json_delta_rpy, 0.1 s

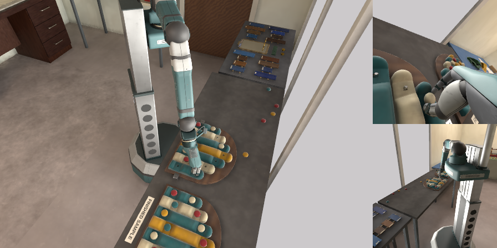R 36 -648 45, 0 0 -100, -6 -100 0, 15, tips 15 26 124, 15 68 125, 7 44 71. Base. Camera -189 -1177 997, 21 64 -74, 96 -29 2

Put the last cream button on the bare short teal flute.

{"arm": {"position": {"x": -0.3, "y": 0.2, "z": 3.0}, "grip": 0.20, "thumb": {"thumb_x": -0.1, "thumb_y": -4.9, "thumb_z": 0.0}, "index": {"index_x": 0.1, "index_y": 3.8, "index_z": -0.1}, "middle": {"middle_x": 0.1, "middle_y": 0.0, "middle_z": 1.1}}}
